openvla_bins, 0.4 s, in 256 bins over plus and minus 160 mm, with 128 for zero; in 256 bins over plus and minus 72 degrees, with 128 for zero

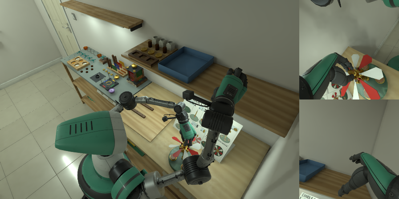R 263 -52 624, 23 -8 97, 51 -84 -19, 96, tips 15 -12 123, 21 106 124, 4 106 125, -13 107 122, -28 104 102. L 208 252 1019, 8 71 70, -37 -63 68, 11, tips 15 -33 125, 24 -58 126, 6 -59 125, -10 -43 57, -21 -41 52. Base. Camera 1133, -9 -71 -70

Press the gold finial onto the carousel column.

128 128 128 128 128 128 255 128 128 128 128 128 128 128 128 128 128 128 128 128 128 128 128 132 132 128 128 128 0 128 128 128 128 128 128 128 128 128 128 128 128 128 128 128 128 128 128
